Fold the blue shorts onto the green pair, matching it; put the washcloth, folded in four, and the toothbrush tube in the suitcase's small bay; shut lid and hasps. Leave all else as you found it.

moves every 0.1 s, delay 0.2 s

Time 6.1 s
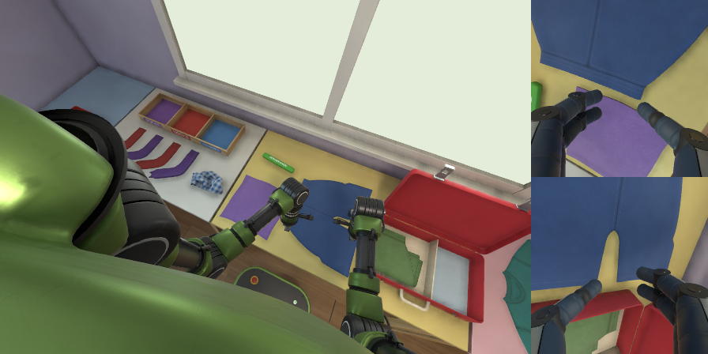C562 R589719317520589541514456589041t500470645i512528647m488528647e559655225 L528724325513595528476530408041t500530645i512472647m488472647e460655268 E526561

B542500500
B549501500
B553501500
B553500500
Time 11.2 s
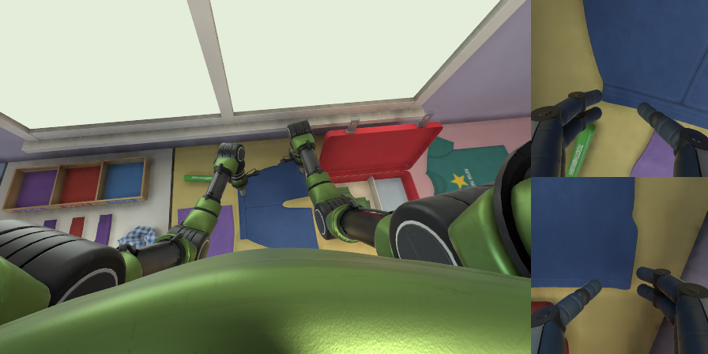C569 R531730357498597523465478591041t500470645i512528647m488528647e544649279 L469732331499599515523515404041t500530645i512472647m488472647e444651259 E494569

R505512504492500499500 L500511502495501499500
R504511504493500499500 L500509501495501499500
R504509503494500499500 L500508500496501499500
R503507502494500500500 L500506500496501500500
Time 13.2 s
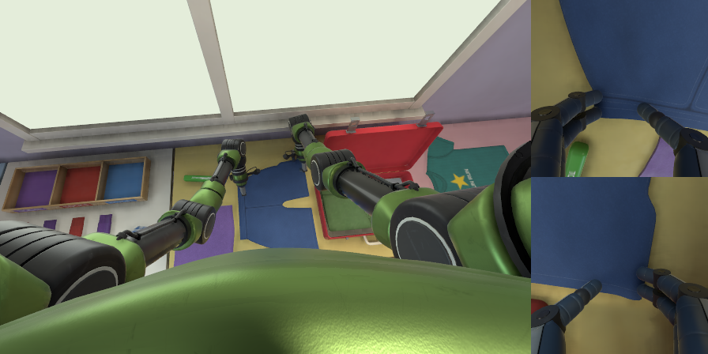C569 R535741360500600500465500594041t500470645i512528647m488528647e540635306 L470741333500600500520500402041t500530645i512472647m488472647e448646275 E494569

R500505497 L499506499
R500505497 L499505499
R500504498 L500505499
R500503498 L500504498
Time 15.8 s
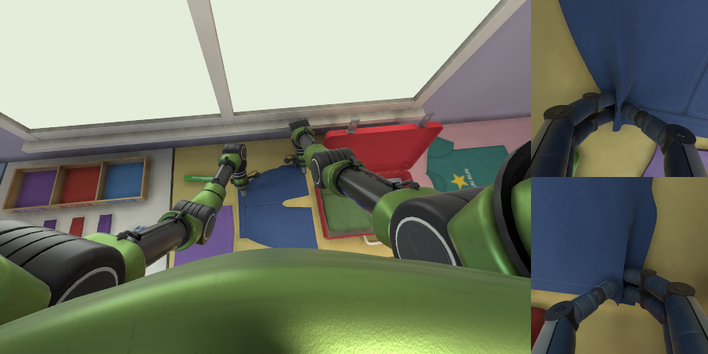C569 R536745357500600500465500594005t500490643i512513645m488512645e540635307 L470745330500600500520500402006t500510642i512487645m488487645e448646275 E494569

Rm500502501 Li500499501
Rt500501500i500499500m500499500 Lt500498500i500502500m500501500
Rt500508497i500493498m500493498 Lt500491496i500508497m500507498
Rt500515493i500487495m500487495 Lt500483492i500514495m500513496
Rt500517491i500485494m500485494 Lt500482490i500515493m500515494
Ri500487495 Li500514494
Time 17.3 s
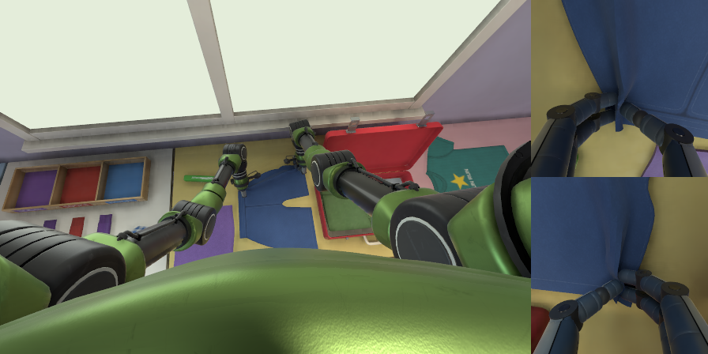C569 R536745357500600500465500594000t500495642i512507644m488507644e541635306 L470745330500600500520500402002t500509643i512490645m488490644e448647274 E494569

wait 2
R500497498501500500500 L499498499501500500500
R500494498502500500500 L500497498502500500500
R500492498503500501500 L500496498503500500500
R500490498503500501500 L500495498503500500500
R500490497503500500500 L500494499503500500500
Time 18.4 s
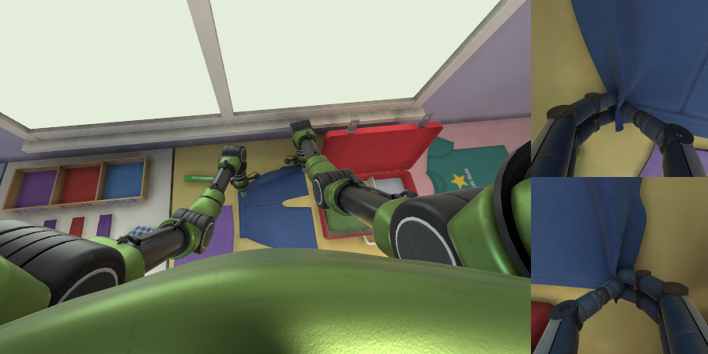C569 R536741356500600505465495594000t500495642i512507644m488507644e542642296 L470743330500600505520505402002t500509643i512490645m488490644e447648269 E494569

R500484495506500501500 L500492497505500500500
R501482494506500500500 L500491496506500501500
R501481493507500500500 L500490496507500501500
R501480492507500500500 L500490495507500501500
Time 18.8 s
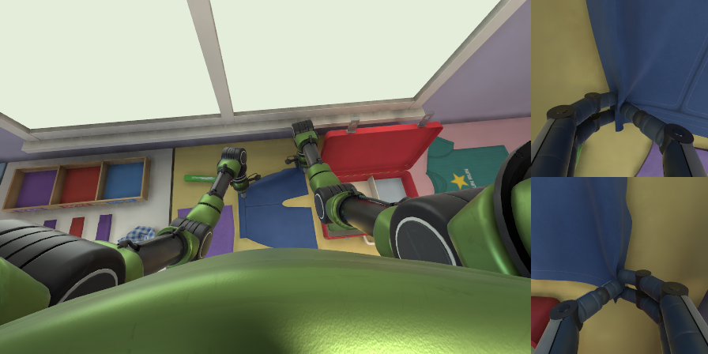C569 R536736355498599512465489593000t500495642i512507644m488507644e544646287 L470740329499599511520511403002t500509643i512490645m488490644e445650264 E494569

R501479490508500501500 L500489495508500500500
R501478489508500501500 L501488494508500501500
R501478487509500501500 L501488492509500501500
R501477485508500501500 L501488491509500501500
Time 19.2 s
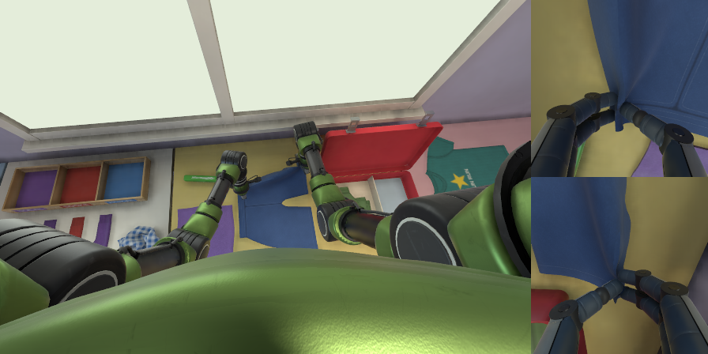C569 R537728353498598520465480592000t500495642i512507644m488507644e545650276 L470737328498598520520520404002t500509643i512489645m488490644e444651256 E494569

R501477484508500501500 L500488491509500501500
R502477482508500501500 L500488490508500501500
R502478481509500500500 L501489489508500500500
R502479479509500501500 L501490488508500500500
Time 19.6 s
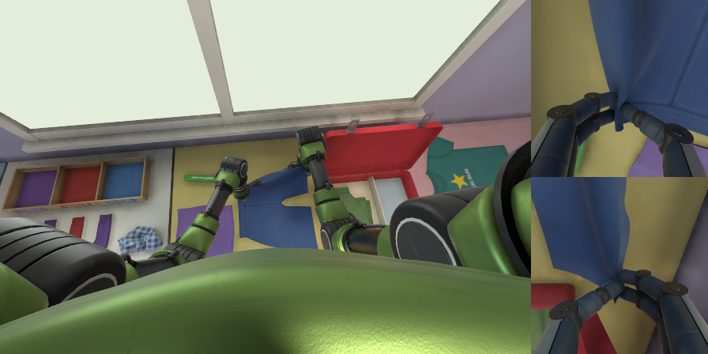C569 R543722346497595530468471590000t500495642i512507644m488507644e551654261 L476734324497595531517531406002t500509643i512489645m488490644e445654247 E494569

R502480478509501501500 L501490488509501501500
R502482476509501502500 L501490487509501501500t500484492
R502484476508502501500 L501491487509501501500
R502486476507502502500 L501492487507501501500
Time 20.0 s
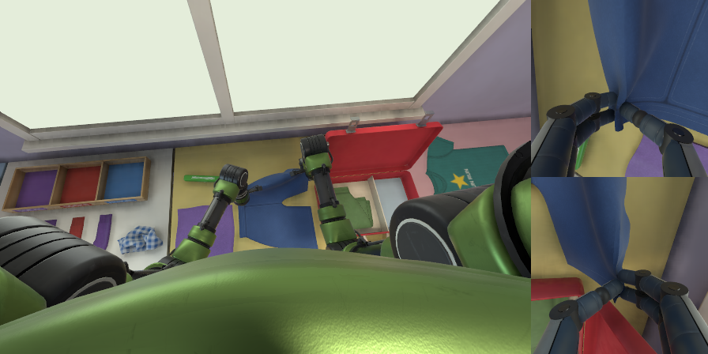C569 R543714339497591541468461586000t500495642i512507644m488507644e554654248 L476730321497591540517540410002t500508642i512489645m488490645e441654238 E494569

R502487476506503502500 L501493487506501502500
R502489476505503502500 L501494487505502501500
R502490477504503502500 L501495488505502501500
R502492478504503502500 L500496488504502501500
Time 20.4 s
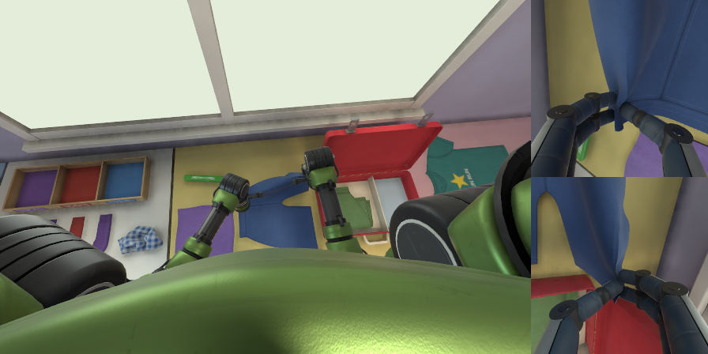C569 R544710332496588548471453584000t500495642i512507644m488507644e556653235 L477728317496588547515547413002t500508642i512489645m488489645e437653231 E494569

R502493480504503502500 L501497489504501501500
R502495481504503502500 L501497489504501501500
R502496482503503502500 L501498491503501501500
R501497484503502502500 L500498491503501501500
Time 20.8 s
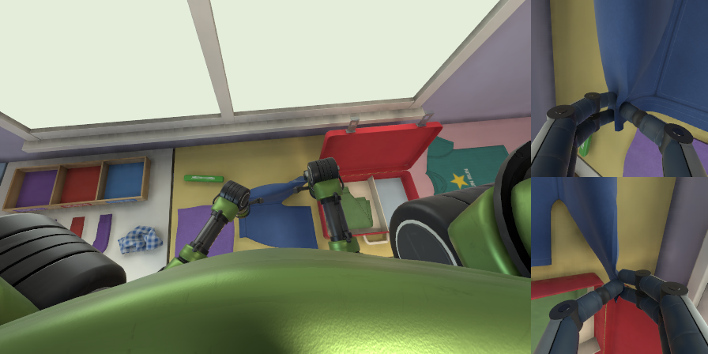C569 R544707324496585552476448582000t500495642i512507644m488507644e558650225 L477726313496585552513552416002t500508642i512489645m488489645e433652227 E494569

R501497486503502502500 L500499492502501501500
R501498487 L500499493502501501500
R501499488502501501500 L501499494502501501500
R501499490502501501500 L501499494502501501500
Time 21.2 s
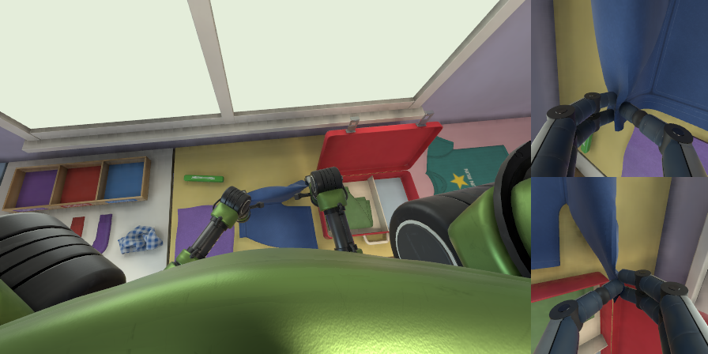C569 R545705319496583556479445581000t500495642i512507644m488506644e560648217 L477725311496583555511556418002t500508642i512489645m488489645e431651224 E494569

R501500490502501501500 L501499495502501501500i500515494
R501499491501501501500 L500500495
R501499492501501501500 L500500496
R501499494501501501500 L500500497501500500500t500484492
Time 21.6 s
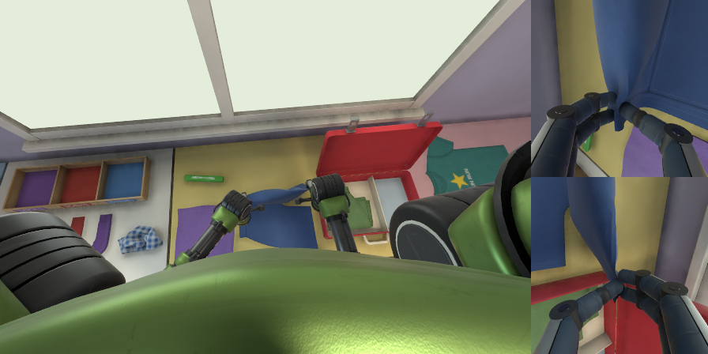C569 R545705315496581558481442580000t500495642i512507644m488506644e561646212 L477725309495582558509558419002t500508642i512489645m488489645e429651223 E494569

hold
R500500499
hold
hold
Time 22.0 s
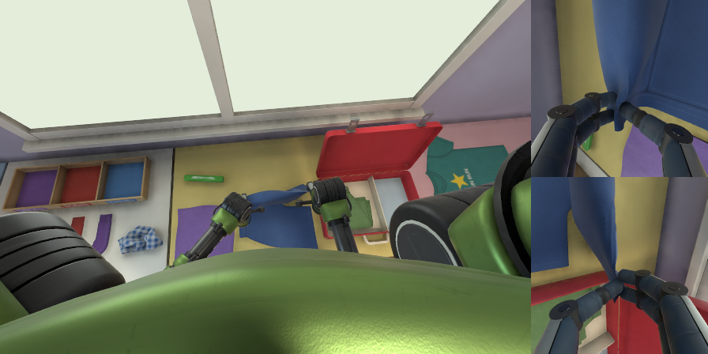C569 R545705313495581559483441579000t500495642i512507644m488506644e561644210 L477725308496581559509559420002t500508642i512489645m488489645e428651222 E494569

hold
hold
hold
L499500500
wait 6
R500500500 L500500500
R500500502 L500500502 B498500500
R499500504 L500500504 B496500500
R499499505 L499499505 B495500500
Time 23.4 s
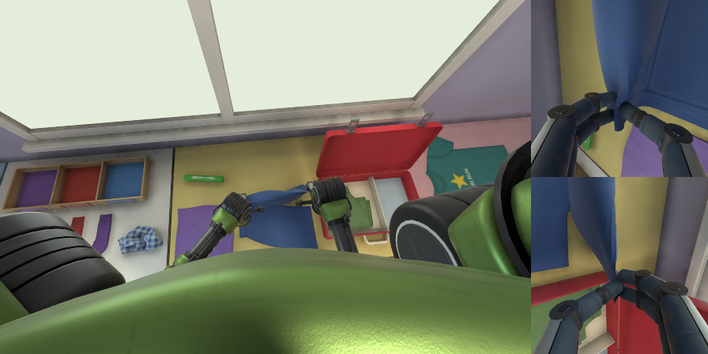C569 R545705313495581559483441579000t500495642i512507644m488506644e561644210 L477725308495581558509559419002t500508642i512489645m488489645e428651222 E494569

R499499506 L499499506 B494500500
R499499508 L499499508 B492500500
R499499510 L499500510 B491500500
R499499511 L499500511 B490500500
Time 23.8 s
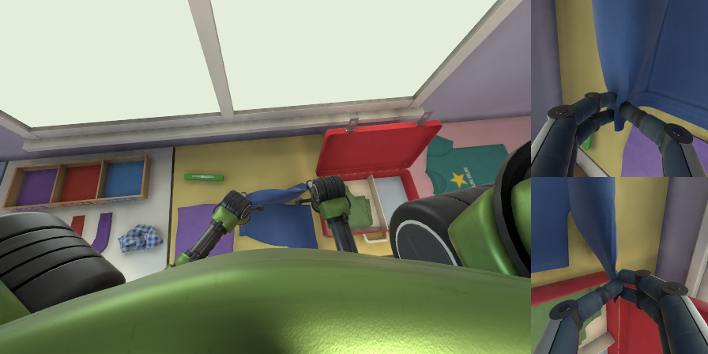C569 R545705314495581559483442579000t500495642i512507644m488506644e561645211 L477725309496581558509559419002t500508642i512489645m488489645e429651222 E494569

R499500512 L499500512 B489500500
R499500514 L498499514 B487500500
R499500515 L498499515 B486500500
R498499516 L498499516 B486500501
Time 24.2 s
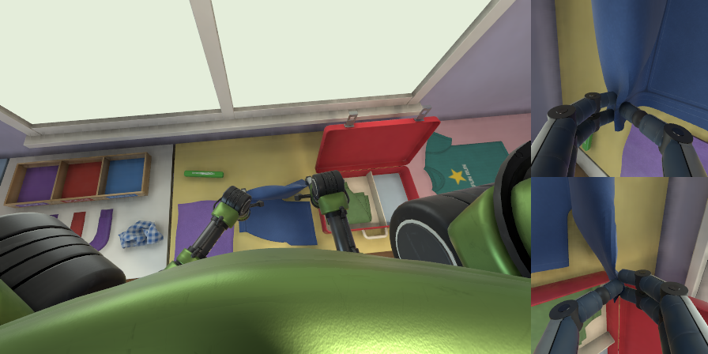C569 R545703322494581559481441579000t500495642i512507644m488506644e561645219 L477724316494581558511559420002t500508642i512489645m488489645e433650226 E494569

R498499516 L498500516 B485500501
R498499518 L498500518 B484500500
R498499518 L498499519 B484500500
R498499518 L498499519m500514494 B484500500
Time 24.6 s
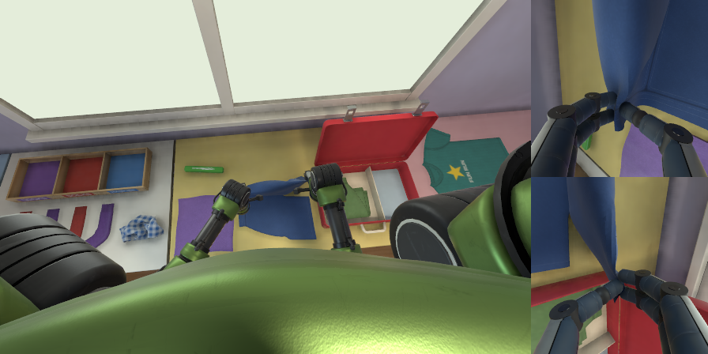C569 R542704323494581559481441579000t500495642i512507644m488506644e558648220 L474725316494581558511559420002t500508642i512489645m488489645e434652224 E494569

R498499519 L498499519 B484500500
R498499519 L498500519 B483500500
R498499520 L498500519 B483500500
R498499519 L498499519 B484500500
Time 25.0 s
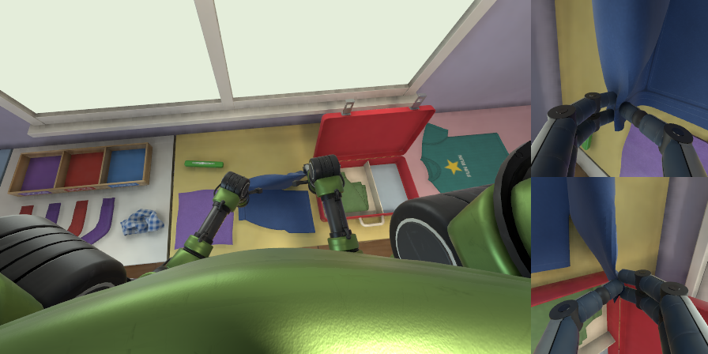C569 R545705332494581559481442579000t500495642i512507644m488506644e560651229 L477725325494581558511559420002t500508642i512489645m488489645e442653231 E494569

R499500518 L498499518 B484500500
R498500518 L498499518 B484500500
R498500517 L498500517 B485500501
R498498516 L498499516 B486500501
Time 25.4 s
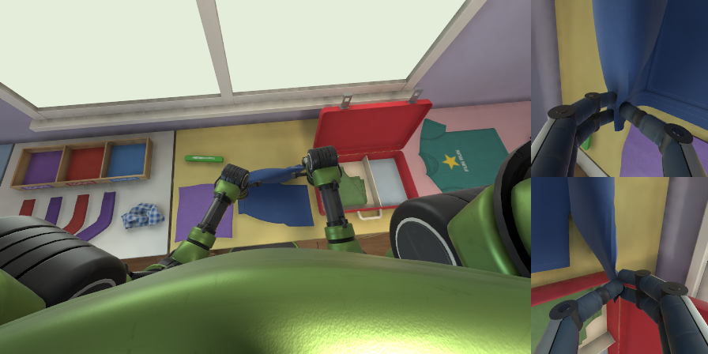C569 R541705340494581559480442579000t500495642i512507644m488506644e556653236 L473725333494581558511559420002t500508642i512489645m488489645e441654237 E494569

R499499515 L498499515 B487500500
R499499514 L498499515 B487500500
R499499513 L499499513 B488500500
R498499512 L499499511 B490500500
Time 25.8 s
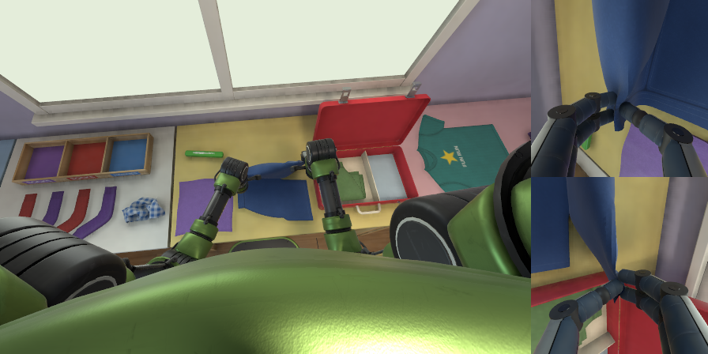C569 R540705344494581559481442579000t500495642i512507644m488506644e553653240 L472725337495581558510559420002t500508642i512489645m488489645e442654240 E494569

R499499510 L499499510 B491500500
R499500509 L498500509 B492500500
R499499507 L499500508 B494500500
R499499505 L499499505 B495500500
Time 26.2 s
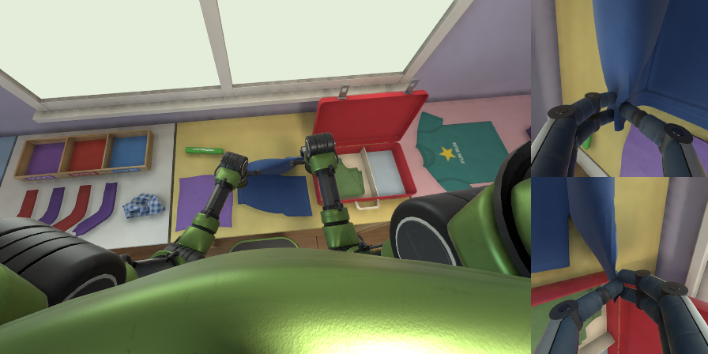C569 R545705352494581559481442579000t500495642i512507644m488506644e558654248 L477725345494581558511559420002t500508642i512489645m488489645e449654247 E494569

R499499504 L499499504 B496500500
hold
R500499500
hold
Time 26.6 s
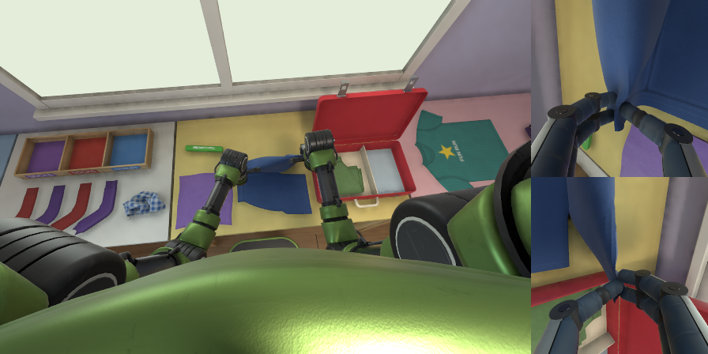C569 R539709354494581558481442579000t500495642i512507644m488506644e553658250 L471729347494581558511559420002t500508642i512489645m488489645e445658248 E494569

hold
hold
hold
hold
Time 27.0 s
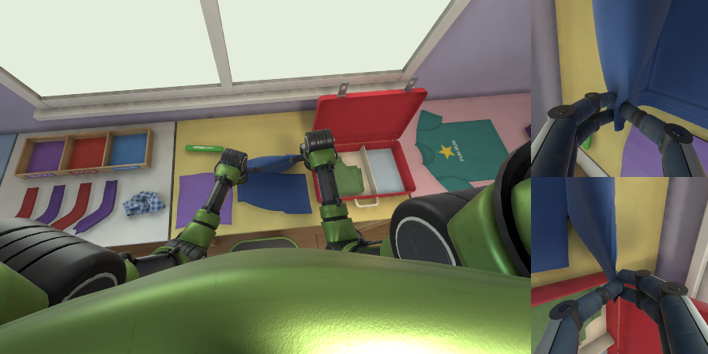C569 R539709354494581558481442579000t500495642i512507644m488506644e553658250 L471729347494581558511559420002t500508642i512489645m488489645e445658249 E494569

hold
hold
hold
hold
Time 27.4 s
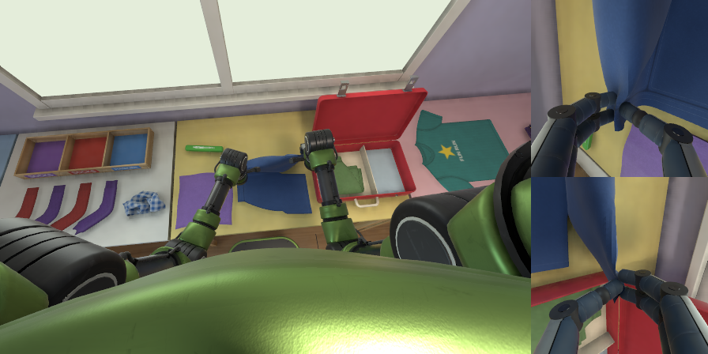C569 R539709354494581559481442579000t500495642i512507644m488506644e553658250 L471729347494581558511559420002t500508642i512489645m488489645e445658249 E494569

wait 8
R500499497 L500499498
R500499494 L500499497
R501500492500501501500 L500500495
R501500491 L500500495501501501500
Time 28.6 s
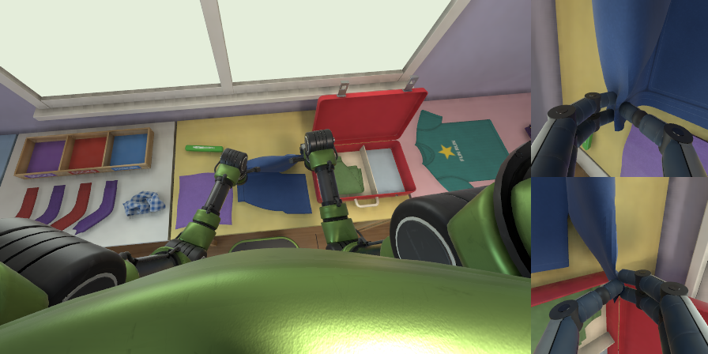C569 R539709354494581559481442579000t500495642i512507644m488506644e553658250 L471729347494581558511559420002t500508642i512489645m488489645e445658248 E494569

R501500490501502501500 L500500494
R501500489 L501500494
R501500487501502501500 L501500493
R501501487 L501500493501501501500
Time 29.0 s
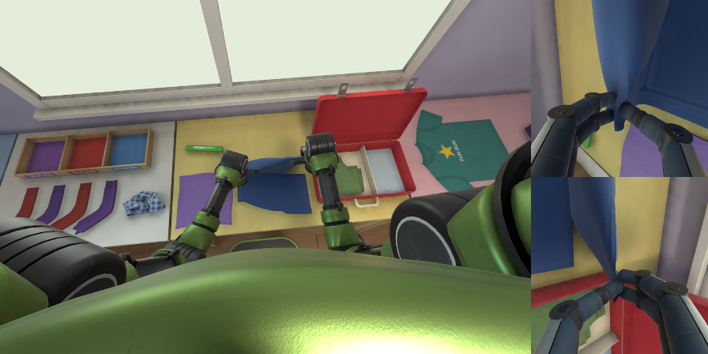C569 R540709351494581559483441579000t500495642i512507644m488506644e553658247 L471729346494581559510559420002t500508642i512489645m488489645e444658247 E494569

R501501485500502502500 L501500492
R501502484501502502500 L501501491501502501500
R502503482501503502500 L500501490
R502504480501503502500 L500502490501502501500
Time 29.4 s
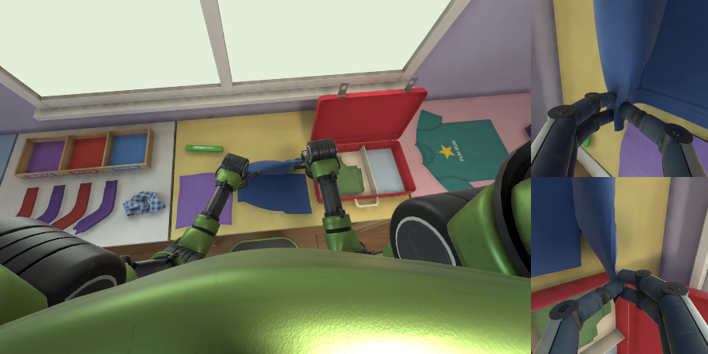C569 R540709347494580559485441579000t500495642i512507644m488506644e554657242 L471729344494580560509560420002t500508642i512489645m488489645e444658245 E494569

R502505479501503502500 L501502489
R502507478501503502500 L501504488501502502500
R502509477501503503500 L501505488
R502511477501503503500 L501505488501502501500
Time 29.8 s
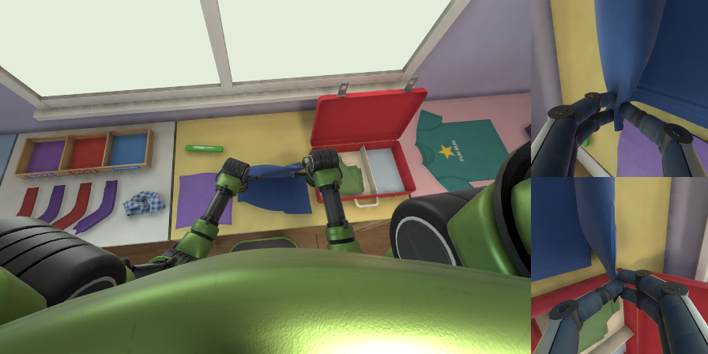C569 R541711340494579560489439579000t500495642i512507644m488506644e555656235 L472730340494579560506561421002t500508642i512489645m488489645e443658242 E494569

R502512477501503503500 L501506488501502501500
R502514476501503503500 L501507487501502502500
R502515477501503503500 L501508488501502502500
R502516478501504503500 L501508488
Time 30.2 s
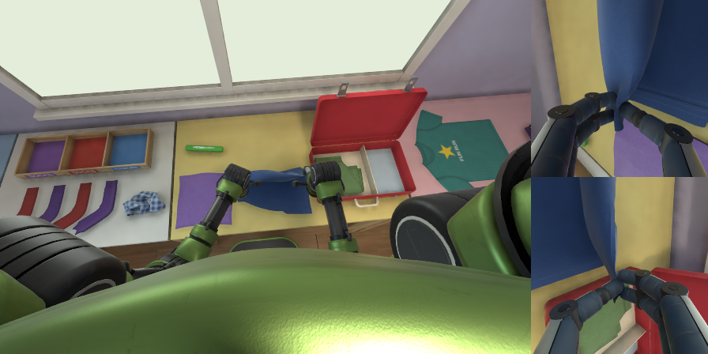C569 R541715333494579562494438578000t500495642i512507644m488506644e556654227 L472732337494579561504562421002t500508642i512489645m488489645e441658239 E494569

R502517480501504503500 L501509489502502501500
R502518481501503503500 L500509490
R502518483501503502500 L500510491501502502500
R501518484501503502500 L501509492
